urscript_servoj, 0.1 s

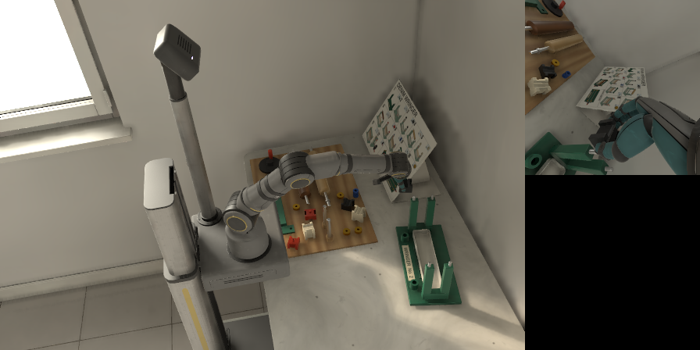R joints 25 38 32 78 19 49 -94, 594 68 986, 24 -6 -97, 24 97 0, 31, tips 13 17 104, 17 60 105, 4 61 105. Torso joints 540. Base. Camera 102 -1190 2283, 2 74 -67, 98 -14 -12
servoj([0.4415, 0.6669, 0.5669, 1.3646, 0.3325, 0.8494, -1.6350])
rq_move(156)
set_thumb([0.013, 0.017, 0.104])
set_index([0.017, 0.060, 0.105])
set_middle([0.004, 0.061, 0.105])
set_torso([0.540])
set_base([0.000, 0.000, 0.0000])

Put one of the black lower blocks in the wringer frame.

servoj([0.3517, 0.8694, 0.5273, 1.0020, 0.2581, 1.0286, -1.6387])
rq_move(202)
set_thumb([0.015, 0.043, 0.096])
set_index([0.017, 0.043, 0.100])
set_middle([0.004, 0.052, 0.102])
